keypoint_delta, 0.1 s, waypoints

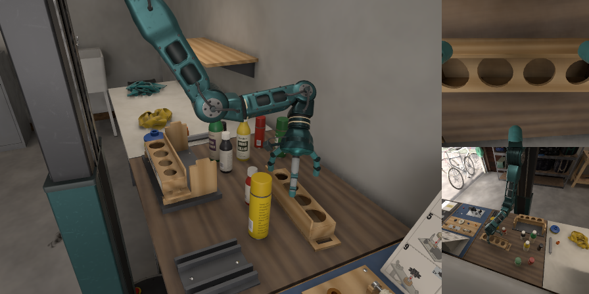R 209 502 740, 0 100 0, 23 0 97, 138, tips 0 -77 152, 67 39 153, -67 39 153. Base. Camera 619, -1 47 88, 100 1 0

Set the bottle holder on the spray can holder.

R500570500500500495500500505t500500500i500500500m500501500 B500500500
